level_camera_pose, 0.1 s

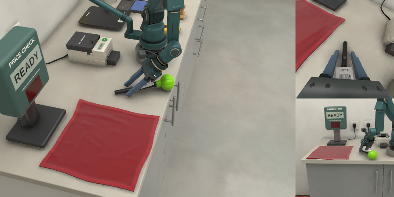R -74 832 916, -70 71 -7, -17 -7 98, 40. Camera 853, 0 69 72, 100 0 0
R481708479430571493483493598040

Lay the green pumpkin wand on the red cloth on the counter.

R481708479431572493483493598000
